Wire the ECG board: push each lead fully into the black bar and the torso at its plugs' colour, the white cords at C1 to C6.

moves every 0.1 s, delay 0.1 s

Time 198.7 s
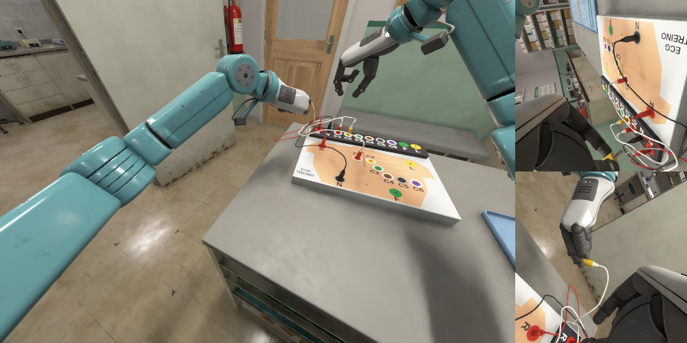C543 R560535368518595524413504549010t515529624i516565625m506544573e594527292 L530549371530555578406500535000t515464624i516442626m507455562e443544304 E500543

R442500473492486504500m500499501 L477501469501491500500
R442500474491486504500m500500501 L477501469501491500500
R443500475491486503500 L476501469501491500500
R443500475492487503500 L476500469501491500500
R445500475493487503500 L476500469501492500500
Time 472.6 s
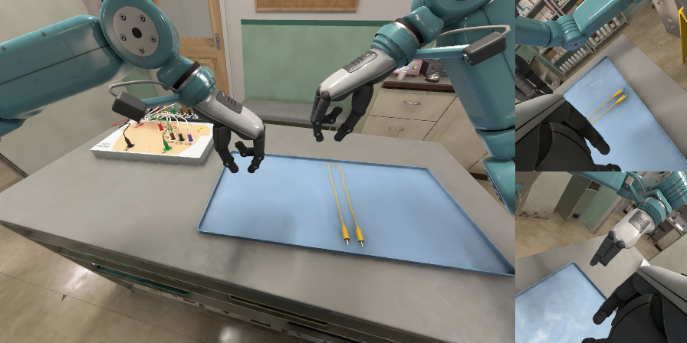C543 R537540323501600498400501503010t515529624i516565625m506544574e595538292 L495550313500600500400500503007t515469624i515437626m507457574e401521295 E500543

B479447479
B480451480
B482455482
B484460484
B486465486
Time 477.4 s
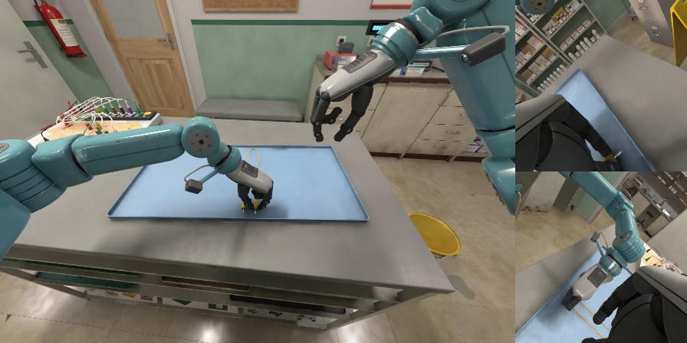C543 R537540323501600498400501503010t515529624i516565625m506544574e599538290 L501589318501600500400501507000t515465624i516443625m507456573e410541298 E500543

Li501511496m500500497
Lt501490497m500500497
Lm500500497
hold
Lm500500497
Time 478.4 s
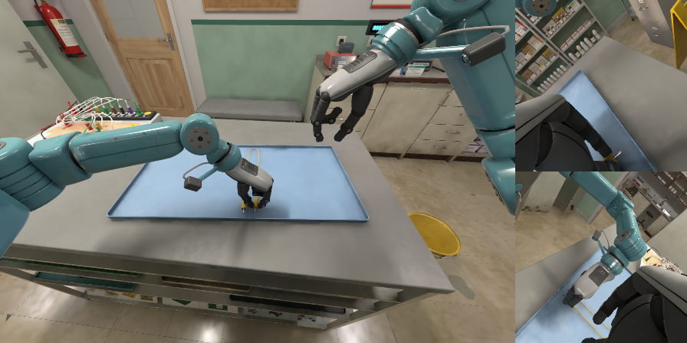C543 R537540323501600498400501503010t515529624i516565625m506544574e599538290 L501586318501600499400501507000t515465624i516443625m507456564e410540298 E500543

L500468505510499500500
R496499502 L501467508517499500500
R489498505 L501471511523499500500
R480498510501500500500 L501474514527499500500
R471497514 L501476515528499500500
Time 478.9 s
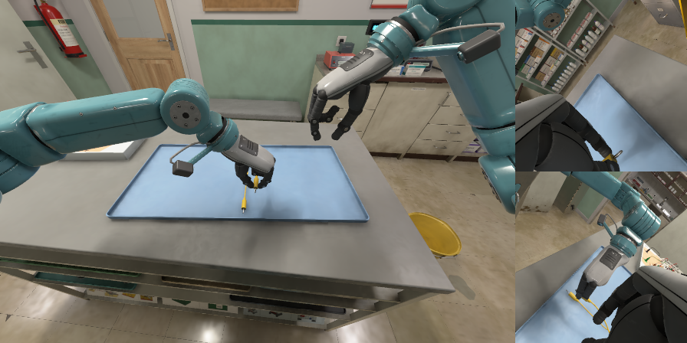C543 R535539324501600498400501503010t515529624i516565625m506544574e597537291 L501570322501597523400500506000t515465624i516443625m507455563e408529297 E500543

R466496516502500500500 L501476515528499499500e496485495
R465495516 L501477515528499499500e495487495
R465495517502500500500 L502478513527499499500
R465495517502500501500 L502480513525499499500
R466496516502500501500 L501484512521500499500
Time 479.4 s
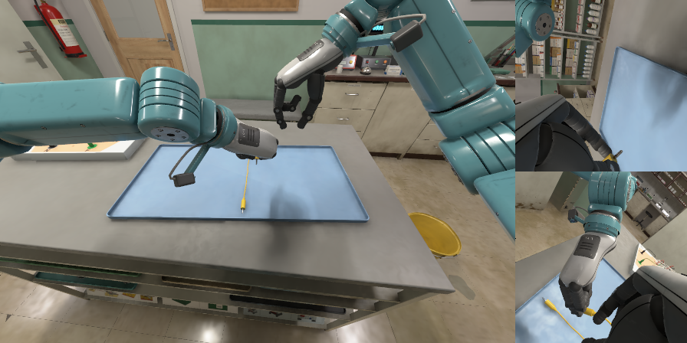C543 R518537333501600500400501502010t515529624i516565625m506544574e582532297 L502557332502574567400499504000t515465624i516443625m507455563e406522295 E500543

R469496515 L500487510517500500500
R475497512502501500500 L500490507513499500500
R483498508 L501493505510499500500
R491499505 L501496503506500500500
hold
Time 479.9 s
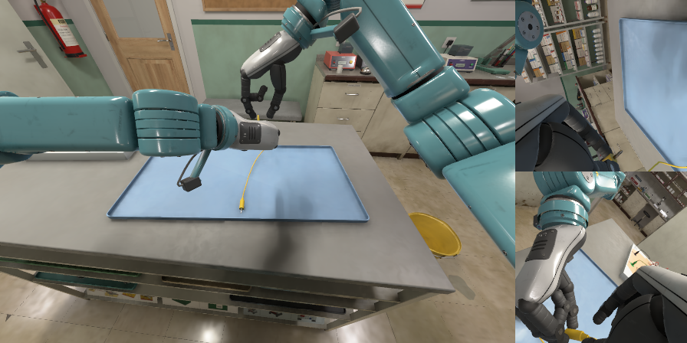C543 R504536340501600503400501503010t515529624i516565625m506544574e568527300 L503549337502552586400500502000t515465624i516443625m507455563e406524295 E500543

hold
hold
R500500500
hold
hold
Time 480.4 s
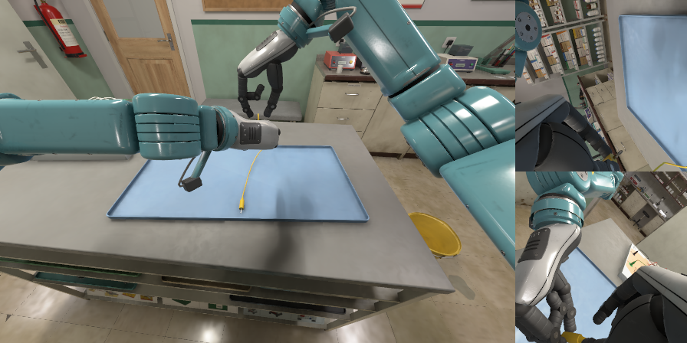C543 R503535341500600503400500503010t515529624i516565625m506544574e568526300 L503549337502550587400500503000t515465624i516443625m507455563e406524295 E500543

hold
hold
hold
hold
hold
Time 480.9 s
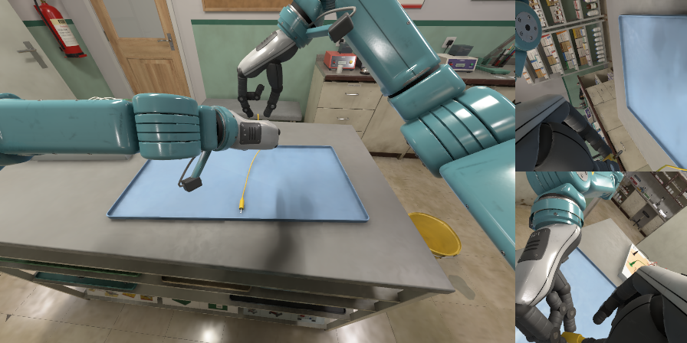C543 R503535341500600503400500503010t515529624i516565625m506544574e568526300 L503549337502550587400500503000t515465624i516443625m507455563e406524295 E500543

hold
hold
hold
hold
hold
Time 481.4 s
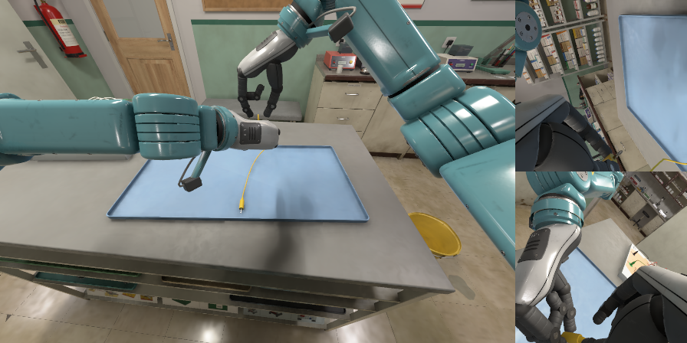C543 R503535341500600503400500503010t515529624i516565625m506544574e568526300 L503549337502550587400500503000t515465624i516443625m507455563e406524295 E500543

hold
hold
R500505500500500501500
R500511501499500502500
R500515501498501502500
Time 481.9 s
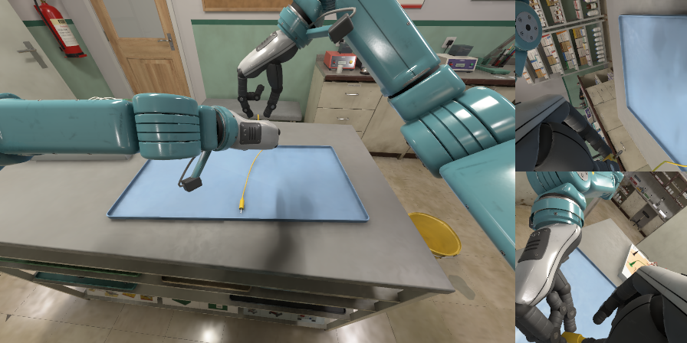C543 R503536341500600503400500503010t515529624i516565625m506544574e568527300 L503549337502550587400500503000t515465624i516443625m507455563e406524295 E500543

R500517501498501502500
R500515501
R500512500
R500507500
R500504500
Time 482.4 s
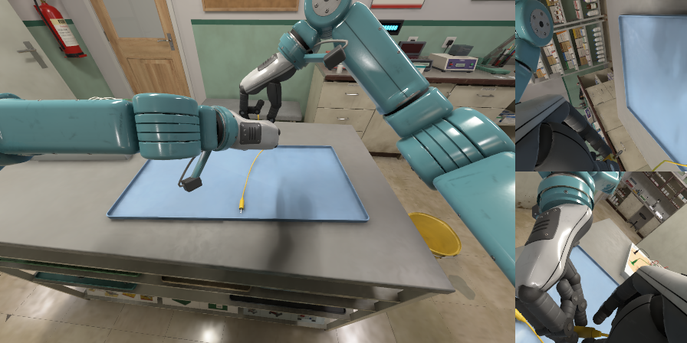C543 R503544341497600501400497504010t515529624i516565625m506544574e570533300 L503549337502550587400500503000t515465624i516443625m507455563e406524295 E500543

R500502500
hold
hold
Rt501502500i500498500
Rt500504500i500495500
hold
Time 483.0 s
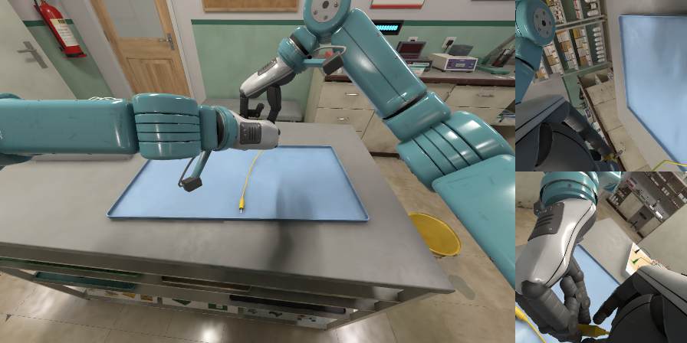C543 R503545341497600501400497504010t515529624i516565625m506544574e570534300 L503549337502550587400500503000t515465624i516443625m507455563e406524295 E500543

Rt500503500i500495500
Rt500503500i500495500
Rt500503500i500495500
Rt500503500i500499499
Ri501495498
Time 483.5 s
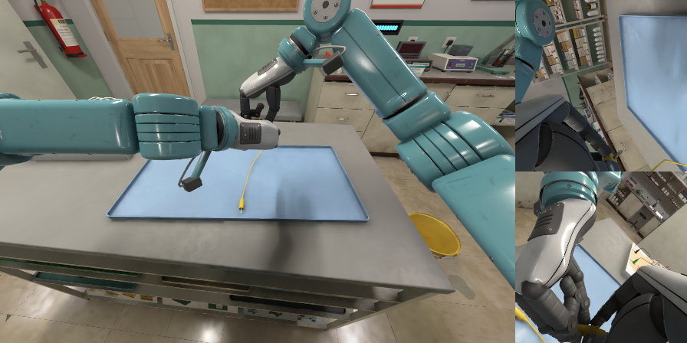C543 R503545341497600501400497504002t515534624i516559626m506544574e570534300 L503549337502550587400500503000t515465624i516443625m507455563e406524295 E500543

Rt501508497i502489496m500500497
Rt502514495i503484494
Rt502515495m500500497 Lt503489497i502510497
Rm500500497
Rt501514495m500500497
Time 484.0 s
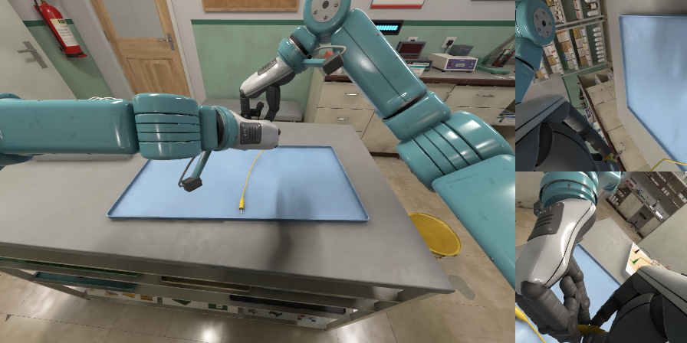C543 R503545341497600501400497504000t515535624i516557625m506544571e570534300 L503549337502550587400500503000t515464624i516443626m507455563e406524295 E500543

Ri502485494m500500497
Rm500500497
hold
Rt502514495m500500497
Lt501495499i501506498
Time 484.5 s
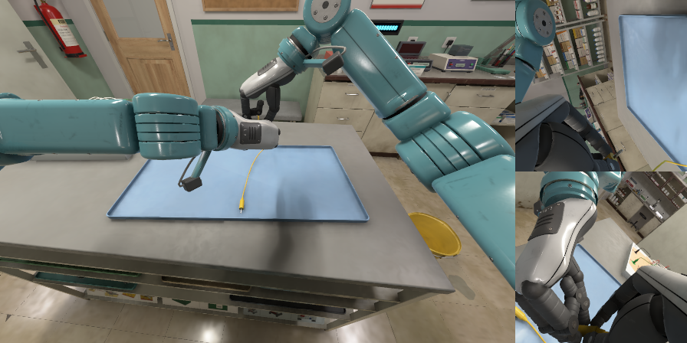C543 R503545341497600501400497504000t515535624i516557625m506544567e570534300 L503549337502550587400500503000t516464624i516442626m507455563e406524295 E500543

Rm500500497 Lt500500499i500501500
Lt500501500i500499500
Lt500501500i500498500
Rm500501498 Lt500502500i500498500
Lt500503500i499497500
Lt500505500i499495499m500501504
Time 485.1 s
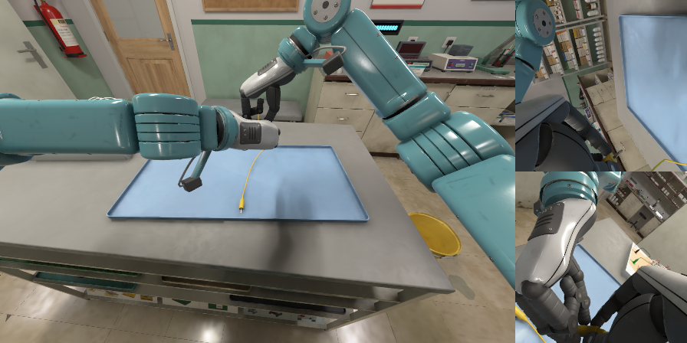C543 R503545341497600501400497504001t515535624i516557625m506545563e570534300 L503549337502550587400500503003t516466624i517440626m507455563e406524295 E500543

Lt500503500i499497499
Lm500501508
Lm500500505
L500498497
L500495491m499500502
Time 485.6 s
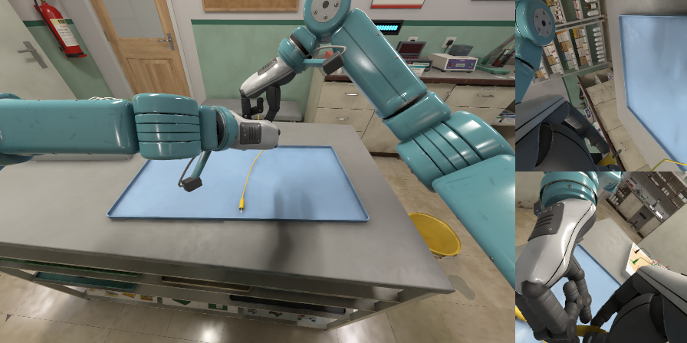C543 R503545341497600501400497504001t515535624i516557625m506545562e570534300 L503549337502550587400500503008t515470624i515436625m507457570e406524295 E500543

L498493482m499500502
L496494474m500500502
R503500500 L490507471m500500502
R507500500 L481528473499500500500m500500502
R515500500 L479539480492500500500m500500502e479518490
